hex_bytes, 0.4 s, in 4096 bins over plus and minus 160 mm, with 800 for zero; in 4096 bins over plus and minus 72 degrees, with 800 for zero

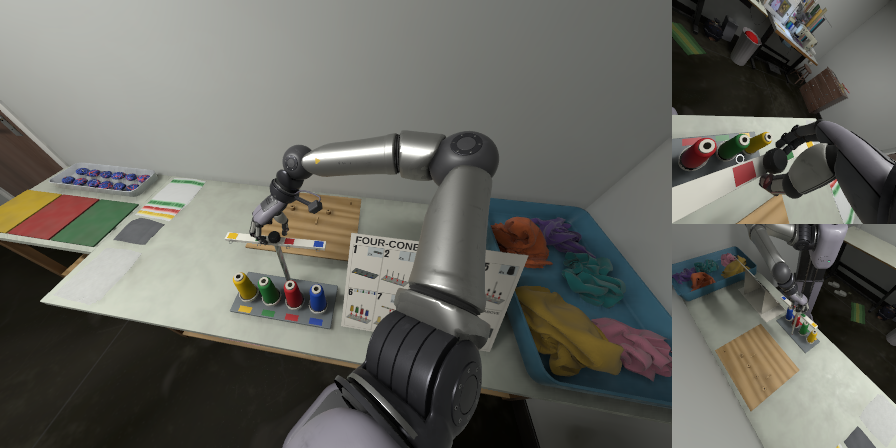R -155 441 349, 1 100 1, -91 1 -42, 38, tips 13 14 105, 20 64 106, 5 65 105, -9 34 55. Base. Head -45 49. Camera 714, 0 75 66, 100 0 0

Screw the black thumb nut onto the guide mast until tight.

7F28037FB7FD7FD28D875800800800800800800800800800800800800800800800800800
